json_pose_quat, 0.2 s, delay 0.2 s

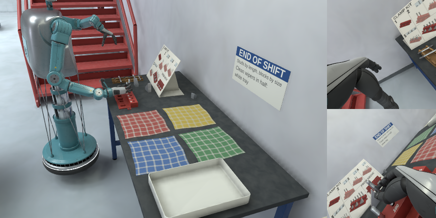R 386 -424 95, 88 47 0, 47 -88 0, 7, tips 16 36 124, 21 58 125, 3 58 125. L 473 98 249, 0 0 -100, -100 0 0, 96, tips 15 12 123, 21 -106 124, 4 -106 125. Base. Camera -324 -1927 834, 49 72 -49, 84 -55 2
{"right": {"position": [0.386, -0.424, 0.095], "rotation": [0.169, -0.687, -0.172, -0.685], "gripper": 0.007, "thumb": [0.016, 0.036, 0.124], "index": [0.021, 0.058, 0.125], "middle": [0.003, 0.058, 0.125]}, "left": {"position": [0.473, 0.098, 0.249], "rotation": [0.000, 0.707, -0.707, 0.000], "gripper": 0.096, "thumb": [0.015, 0.012, 0.123], "index": [0.021, -0.106, 0.124], "middle": [0.004, -0.106, 0.125]}, "base": [0.000, 0.000, 0.000]}

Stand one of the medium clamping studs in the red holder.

{"right": {"position": [0.386, -0.424, 0.087], "gripper": 0.000, "thumb": [0.018, 0.046, 0.121], "index": [0.021, 0.051, 0.123], "middle": [0.004, 0.056, 0.124]}}
